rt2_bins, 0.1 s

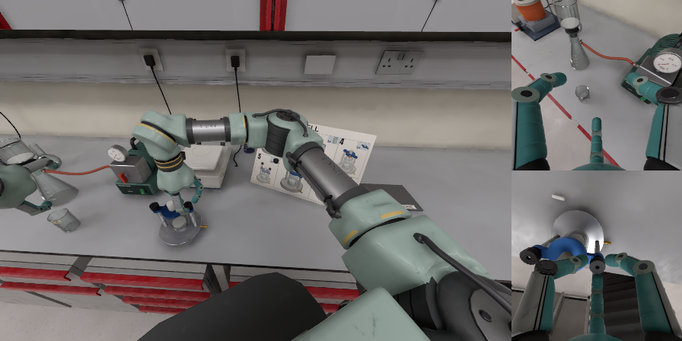R 493 23 141, 0 0 -100, -71 -71 0, 30, tips 0 -23 146, 20 11 146, -19 13 146. L 614 357 247, 80 19 -57, 48 -77 41, 100, tips 0 58 147, 50 -29 147, -50 -29 147. Base. Head -24 40. Camera 104 -32 553, 70 -31 -64, -41 -91 0

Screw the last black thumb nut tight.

0 128 128 128 128 128 173 196 128 127 128 128 128 128 128 128 128 128 128 128 128 128 128 75 128 128 128 128 128 128 128 128 128 128 128 128 128 128
